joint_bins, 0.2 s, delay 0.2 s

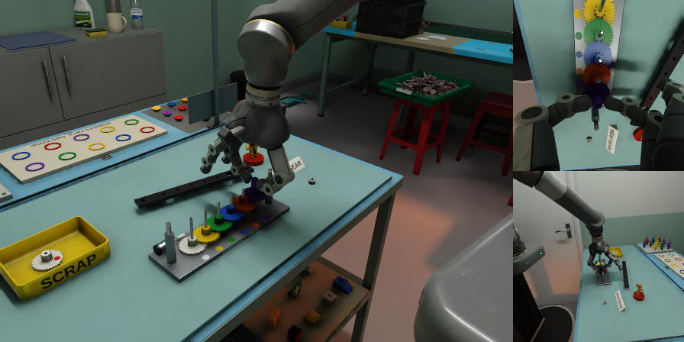R joints 41 42 58 115 -65 54 21, 565 47 87, 9 2 -100, 98 18 9, 18, tips 0 -23 158, 30 104 171, 0 18 161, -30 104 172. Torso joints 733. Base. Camera 34 471 493, 68 -55 -49, -62 -79 3

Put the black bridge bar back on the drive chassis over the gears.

128 128 128 128 128 128 128 36 128 128 128 128 133 124 128 128 128 128 132 126 128 128 128 128
